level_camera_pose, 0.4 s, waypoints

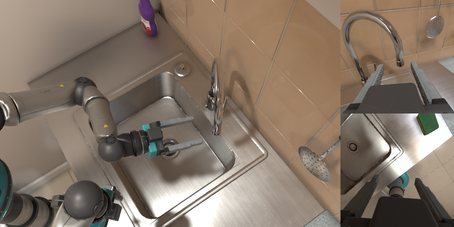R -201 813 106, 0 100 0, -21 0 -98, 80. L 4 825 333, 93 24 29, 30 -1 -95, 60. Camera 1073, -7 90 42, 100 7 0
R450703277500600500479500402080 L501706333593524529530499405060

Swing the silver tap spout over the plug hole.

L504707333594519529530499405060
